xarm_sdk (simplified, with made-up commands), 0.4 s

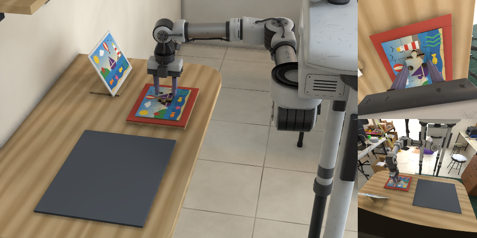R 651 -370 50, 0 -1 -100, -100 5 0, 48. Base. Camera 312 1278 1030, 15 -83 -54, -99 -17 -2
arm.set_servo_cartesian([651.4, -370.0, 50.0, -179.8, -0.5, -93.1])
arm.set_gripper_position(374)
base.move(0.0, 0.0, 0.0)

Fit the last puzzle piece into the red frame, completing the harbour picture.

arm.set_servo_cartesian([651.5, -369.9, 48.4, -179.7, -0.5, -93.0])
arm.set_gripper_position(297)
